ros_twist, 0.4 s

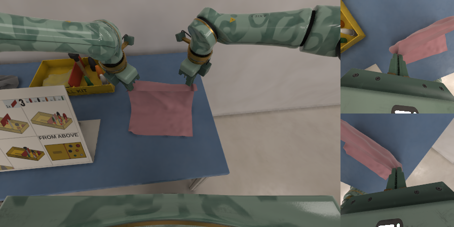R 516 -72 180, 13 8 -99, 78 -63 5, 2. L 489 146 183, 21 -5 -98, -59 -80 -9, 2. Base. Head 0 57. Camera 110 0 594, 54 0 -84, 0 -100 0

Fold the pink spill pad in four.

right_twist: {linear: {x: 0.010, y: 0.000, z: -0.017}, angular: {x: 0.00, y: -0.01, z: 0.00}}
right_gripper: {position: 0.005}
left_twist: {linear: {x: 0.013, y: 0.001, z: -0.020}, angular: {x: 0.00, y: -0.02, z: 0.00}}
left_gripper: {position: 0.002}
cmd_vel: {linear: {x: 0.000, y: 0.000}, angular: {z: 0.000}}
head: {pan: 0.00, tilt: 0.00}
